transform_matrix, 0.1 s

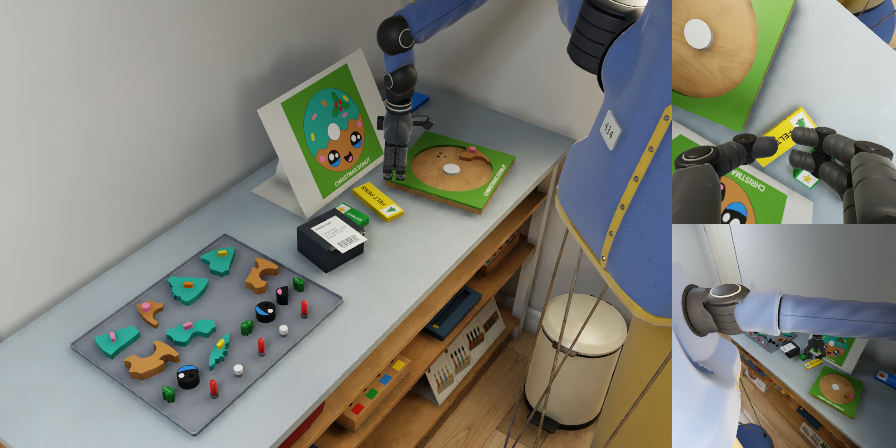R 330 -636 110, 0 0 -100, 33 94 0, 13, tips 0 -18 159, 15 17 160, -15 17 160. Camera 851 950 1276, -18 -76 -63, -98 22 1
matrix: -0.942 0.335 -0.005 0.330 0.335 0.942 0.005 -0.636 0.006 0.003 -1.000 0.110; gripper: 0.013; thumb: 0.000 -0.018 0.159; index: 0.015 0.017 0.160; middle: -0.015 0.017 0.160

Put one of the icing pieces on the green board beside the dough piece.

matrix: -0.948 0.318 0.001 0.387 0.318 0.948 0.013 -0.602 0.003 0.013 -1.000 0.111; middle: -0.015 0.017 0.161
